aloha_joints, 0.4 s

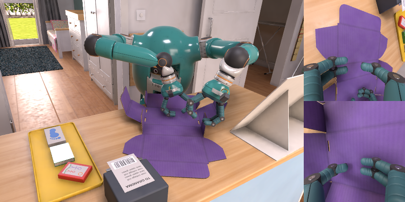R joints 127 48 -86 101 -86 62 -5, 524 47 811, 15 32 -93, -3 -94 -33, 26, tips 0 -22 129, 12 21 131, -12 20 131. L joints 124 48 -74 51 -69 77 -60, 709 88 888, 14 -42 -90, -5 -91 42, 27, tips 0 22 129, 12 -22 131, -12 -21 130. Torso joints 308. Base. Camera 1375 -77 1269, -91 1 -42, -1 100 3
[2.162, 0.832, -1.293, 0.892, -1.204, 1.351, -1.053, 0.21, 0.000, 0.022, 0.129, 0.012, -0.022, 0.131, -0.012, -0.021, 0.130, 2.222, 0.836, -1.499, 1.761, -1.506, 1.075, -0.094, 0.20, 0.000, -0.022, 0.129, 0.012, 0.021, 0.131, -0.012, 0.020, 0.131, 0.308, 0.000, 0.000, 0.000]

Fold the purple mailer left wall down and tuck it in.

[2.162, 0.814, -1.292, 0.852, -1.202, 1.358, -1.074, 0.21, 0.000, 0.022, 0.129, 0.012, -0.023, 0.131, -0.012, -0.021, 0.130, 2.184, 0.838, -1.513, 1.775, -1.549, 1.018, -0.077, 0.24, 0.000, -0.022, 0.129, 0.012, 0.021, 0.132, -0.012, 0.030, 0.138, 0.308, 0.000, 0.000, 0.000]
